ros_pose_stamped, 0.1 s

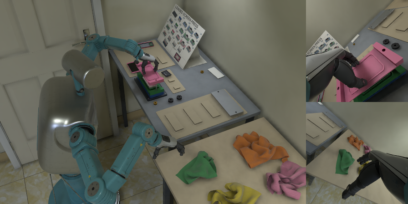R 474 -370 194, 0 0 -100, 100 0 0, 96, tips 15 -12 123, 21 106 124, 4 106 125. L 548 321 131, 1 0 -100, -98 -19 -1, 55, tips 15 -12 125, 21 -80 125, 4 -83 125. Base. Camera 235 -1215 1318, 15 72 -68, 97 -23 -2
right_pose: {position: {x: 0.4741, y: -0.3703, z: 0.1940}, orientation: {x: 0.707, y: 0.707, z: 0.000, w: 0.000}}
right_gripper: {position: 0.0960}
right_thumb: {thumb_x: 0.0150, thumb_y: -0.0120, thumb_z: 0.1231}
right_index: {index_x: 0.0212, index_y: 0.1056, index_z: 0.1243}
right_middle: {middle_x: 0.0040, middle_y: 0.1063, middle_z: 0.1253}
left_pose: {position: {x: 0.5480, y: 0.3207, z: 0.1310}, orientation: {x: -0.770, y: 0.638, z: -0.003, w: 0.004}}
left_gripper: {position: 0.0547}
left_thumb: {thumb_x: 0.0147, thumb_y: -0.0118, thumb_z: 0.1246}
left_index: {index_x: 0.0212, index_y: -0.0801, index_z: 0.1253}
left_middle: {middle_x: 0.0040, middle_y: -0.0829, middle_z: 0.1255}
base: {forward: 0.0000, left: 0.0000, turn_left: 0.000}

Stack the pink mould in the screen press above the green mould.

right_pose: {position: {x: 0.4740, y: -0.3703, z: 0.1940}, orientation: {x: 0.707, y: 0.707, z: 0.000, w: 0.000}}
left_pose: {position: {x: 0.5479, y: 0.3207, z: 0.1280}, orientation: {x: -0.770, y: 0.637, z: -0.003, w: 0.003}}
left_gripper: {position: 0.0400}
left_thumb: {thumb_x: 0.0159, thumb_y: -0.0277, thumb_z: 0.1226}
left_index: {index_x: 0.0209, index_y: -0.0716, index_z: 0.1243}
left_middle: {middle_x: 0.0038, middle_y: -0.0768, middle_z: 0.1245}
